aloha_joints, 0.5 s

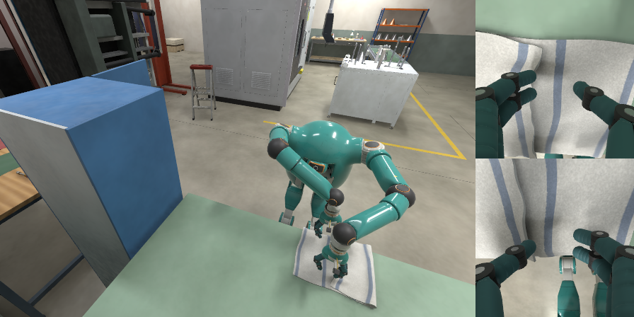R joints 131 25 -105 87 -66 57 -10, 458 105 859, 0 13 -99, 0 -99 -13, 43, tips 0 -31 145, 12 29 146, -12 29 146. L joints 110 41 -84 63 -84 83 -44, 621 119 852, -1 3 -100, 1 -100 -3, 42, tips 0 30 145, 12 -29 147, -12 -29 146. Torso joints 410. Base. Camera 1179 -63 1706, -76 -30 -57, -38 93 2
[1.918, 0.715, -1.472, 1.104, -1.463, 1.454, -0.765, 0.34, 0.000, 0.030, 0.145, 0.012, -0.029, 0.147, -0.012, -0.029, 0.146, 2.291, 0.443, -1.833, 1.522, -1.158, 0.986, -0.175, 0.34, 0.000, -0.031, 0.145, 0.012, 0.029, 0.146, -0.012, 0.029, 0.146, 0.410, 0.000, 0.000, 0.000]

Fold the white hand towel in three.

[1.950, 0.651, -1.422, 1.050, -1.416, 1.464, -0.751, 0.34, 0.000, 0.030, 0.145, 0.012, -0.029, 0.147, -0.012, -0.030, 0.146, 2.332, 0.570, -1.836, 1.642, -1.154, 1.027, -0.181, 0.34, 0.000, -0.030, 0.145, 0.012, 0.030, 0.146, -0.012, 0.029, 0.146, 0.410, 0.000, 0.000, 0.000]
